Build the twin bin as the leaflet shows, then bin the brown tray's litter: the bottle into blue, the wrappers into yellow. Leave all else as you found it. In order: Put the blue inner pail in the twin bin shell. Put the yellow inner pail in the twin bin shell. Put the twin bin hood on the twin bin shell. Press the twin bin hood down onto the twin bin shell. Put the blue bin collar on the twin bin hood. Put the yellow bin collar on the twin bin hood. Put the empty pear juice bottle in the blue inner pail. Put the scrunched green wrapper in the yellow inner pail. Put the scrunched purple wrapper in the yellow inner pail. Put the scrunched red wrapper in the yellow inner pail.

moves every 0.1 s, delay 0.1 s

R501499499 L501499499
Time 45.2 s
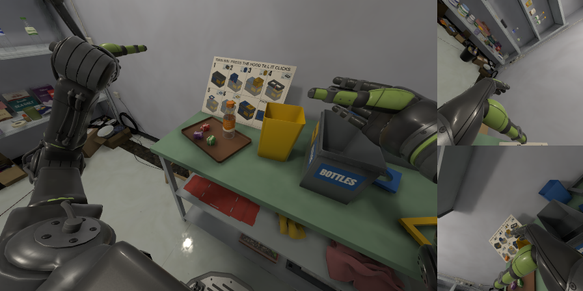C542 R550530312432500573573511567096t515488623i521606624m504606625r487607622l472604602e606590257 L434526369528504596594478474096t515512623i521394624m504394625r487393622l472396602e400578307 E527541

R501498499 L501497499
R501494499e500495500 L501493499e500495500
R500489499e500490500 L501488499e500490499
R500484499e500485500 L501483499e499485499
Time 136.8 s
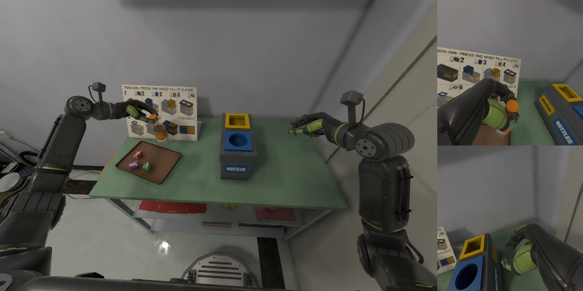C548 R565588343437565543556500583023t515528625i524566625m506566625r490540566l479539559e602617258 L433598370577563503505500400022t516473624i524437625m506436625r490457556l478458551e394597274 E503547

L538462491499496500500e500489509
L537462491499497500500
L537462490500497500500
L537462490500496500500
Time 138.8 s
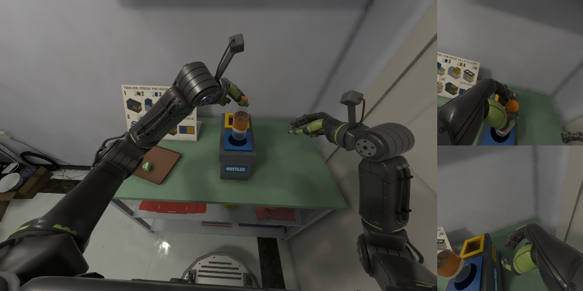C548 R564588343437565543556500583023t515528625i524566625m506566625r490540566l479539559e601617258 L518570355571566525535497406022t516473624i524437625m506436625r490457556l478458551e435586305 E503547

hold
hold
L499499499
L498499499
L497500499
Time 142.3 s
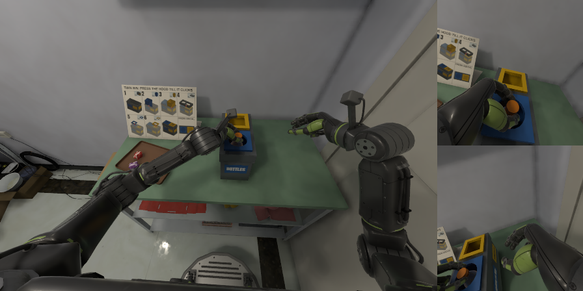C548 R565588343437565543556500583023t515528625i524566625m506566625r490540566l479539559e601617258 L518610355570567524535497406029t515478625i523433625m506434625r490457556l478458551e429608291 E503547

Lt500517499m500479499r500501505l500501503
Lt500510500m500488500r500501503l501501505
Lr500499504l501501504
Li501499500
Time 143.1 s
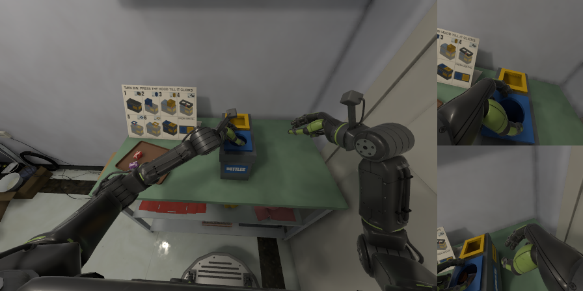C548 R565588343437565543556500583023t515528625i524566625m506566625r490540566l479539559e601617258 L518610355570567524535497406069t515495625i524412625m506411626r490459565l478461559e429608291 E503547

L495491499499499500500r500501501
L490477497499498500500e496489507
L479473496500494500500e491488506
L464483494499487501500e485495499
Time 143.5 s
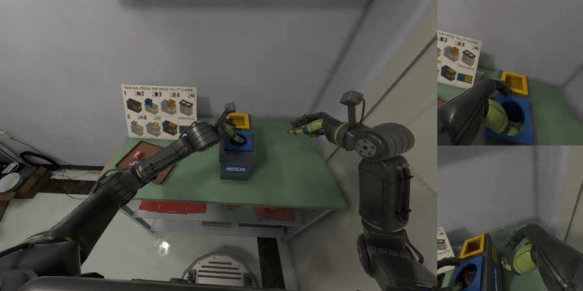C548 R565589343437565543556500583023t515528625i524566625m506566625r490540566l479539559e601617258 L515604355570567526537497407069t515495625i524412625m506411626r490460566l479461559e428606292 E503547

L454494493498482501500e482501493
L450498493498481501500
L451499493498481501500
L452500493498481502500
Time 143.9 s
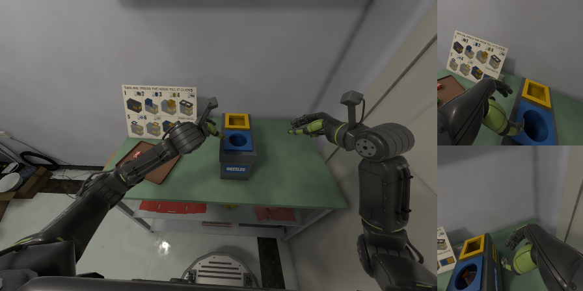C548 R565588343437565543556500583023t515528625i524566625m506566625r490540566l479539559e602617258 L496602352560569541560495420069t515495625i524412625m506411626r490460566l479461559e421605290 E503547

L452501494498481502500e483499492
L451502494498481502500e482498491
L452505494498481502500e483500489
L452511494498481502500e483502487
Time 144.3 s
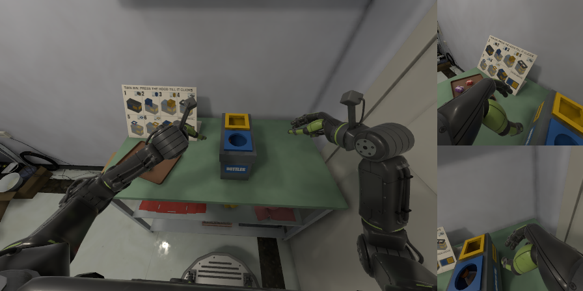C548 R565588343437565543556500583023t515528625i524566625m506566625r490540566l479539559e602617258 L475602350545571554580495440069t515495625i524412625m506411626r490460566l479461559e413605286 E503547

L453518494498481501500e482504483
L454524494498481501500e482506480
L456528494498482502500e483506478
L458532495498483502500e485507478
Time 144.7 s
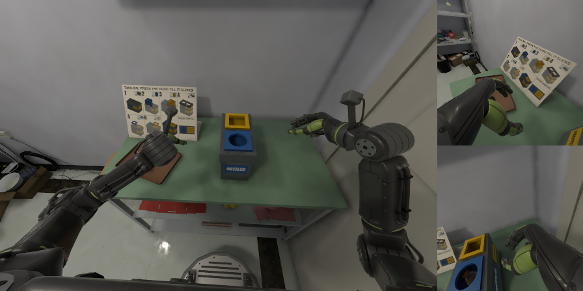C548 R565588343437565543556500583023t515528625i524566625m506566625r490540566l479539559e602617258 L454611347527574562593496464069t515495625i524412625m506411626r490460566l479461559e406607278 E503547

L460534495498484501500e487507478
L460536495498484501500e488506479
L461535495498484502500e491505481
L461535495498484502500e493505483
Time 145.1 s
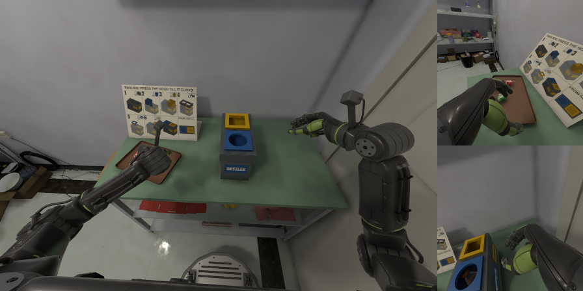C548 R565588343437565543556500583023t515528625i524566625m506566625r490540566l479539559e602617258 L436626345510576564599497488069t515495625i524412625m506411626r490460566l479461559e399609268 E503547

L461535495499484501500e494504485
L460534496499484501500
L465530496499485501500
L471525496498488501500
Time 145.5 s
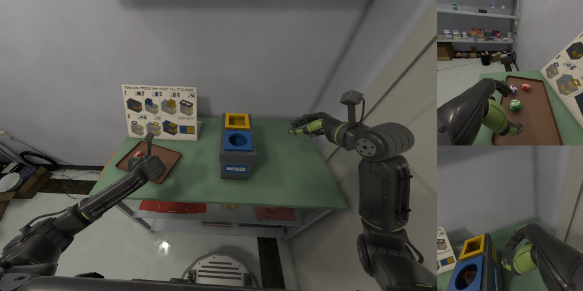C548 R565588343437565543556500583023t515528625i524566625m506566625r490540566l479539559e602617258 L418641343494577563599499511069t515495625i524412625m506411626r490460566l479461559e397611261 E503547

R500499499 L481517497499492501500
hold
L499500499
hold
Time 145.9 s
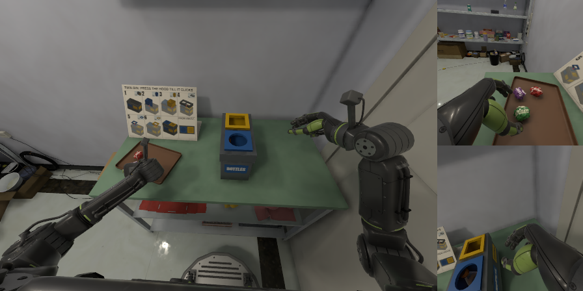C548 R565588343437565543556500583023t515528625i524566625m506566625r490540566l479539559e602617258 L411647342487578562598500521069t515495625i524412625m506411626r490460566l479461559e397613259 E503547

hold
hold
hold
L501500499
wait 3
L498510506t500497500i500506500m500505500
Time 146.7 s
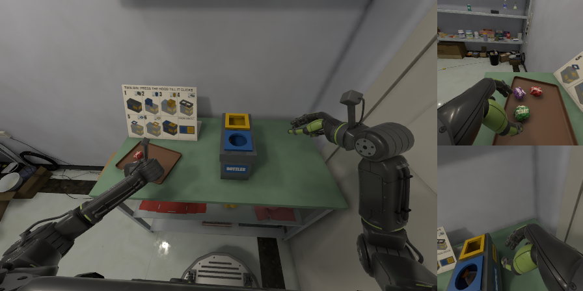C548 R565588343437565543556500583023t515528625i524566625m506566625r490540566l479539559e602617258 L412648342487578562598500521069t515495625i524412625m506411626r490460566l479461559e397613259 E503547

L496521512
L496525515t500497500i500506500m500505500e509504507
L496523514t500497500i500505500m500505500e509503508
L496518512t500497500i500505500m500505500e509503507
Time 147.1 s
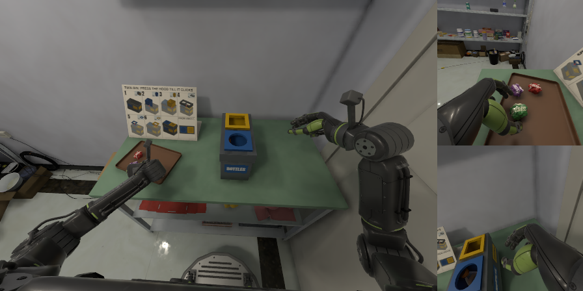C548 R565588343437565543556500583023t515528625i524566625m506566625r490540566l479539559e602617258 L410655347487578561598500521061t515492625i524417625m506416626r490460566l479461559e400614261 E503547

L498514510t500497500i500505500m500505500e508503506
L499507505500499500500t500496500i500505500m501505500
Li500505500m500505500
Lt500496500i500505500m500505500
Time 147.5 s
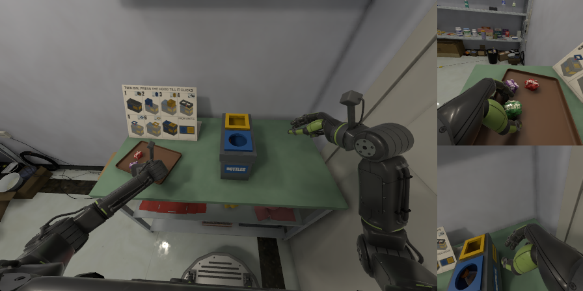C548 R565589343437565543556500583023t515528625i524566625m506566625r490540566l479539559e602617258 L409661351486578562598501521051t515489625i524424625m507422625r490460566l479461559e403616263 E503547

Lt500496500i500505500m499505500
Lt500495500i500505500m499505500
Lt500495500i500505500m499505500
Lt500495500i500505500m499505500
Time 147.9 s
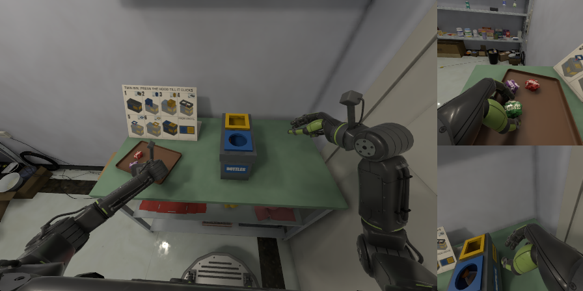C548 R565589343437565543556500583023t515528625i524566625m506566625r490540566l479539559e602617258 L408661351486578561598501522041t515484625i524430625m507425625r490460566l479461559e403616263 E503547

Lt500495500i500505500m500505500
Lt500499500i499500500m500502500
Lt500494499i499502500
L501501499t501489498i499505499m499502499r500500497l500500498
